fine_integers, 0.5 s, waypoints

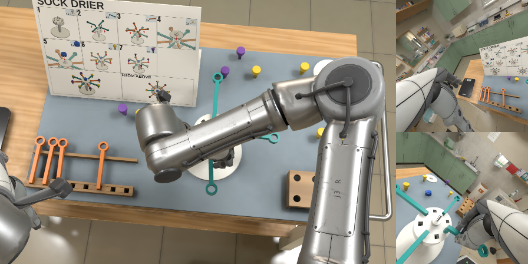R 471 -391 196, 0 0 -100, -65 -76 0, 5, tips 16 38 135, 25 58 136, 6 59 135, -11 60 131. L 559 -49 483, 0 0 -100, -100 0 0, 104, tips 9 10 133, 25 -112 135, 6 -113 135, -11 -113 131. Base. Camera 258 -165 1165, 27 -23 -94, -64 -77 1
47065,-39079,19593,29463,-10888,-49,499,1635,3761,13486,2520,5811,13570,585,5948,13491,-1128,6031,13078,55895,-4947,48282,22220,-22209,-45,10370,877,992,13309,2492,-11246,13485,648,-11257,13531,-1139,-11321,13130,0,0,0

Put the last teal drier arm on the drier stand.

46832,-39123,19553,28898,-12619,-621,0,1638,5673,12871,2316,4746,13182,614,5455,13280,-1125,5942,13080,55895,-4947,48284,22219,-22211,-21,10370,877,992,13309,2492,-11245,13485,648,-11257,13531,-1139,-11321,13130,6,-54,4
